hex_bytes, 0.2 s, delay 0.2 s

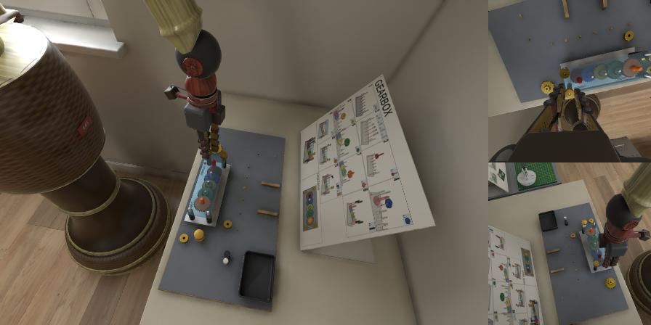R -69 509 397, 0 100 0, -34 0 -94, 20. Base. Camera 606, 5 82 57, 100 -6 0

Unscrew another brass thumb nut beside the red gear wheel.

800800800801802235E06800800800
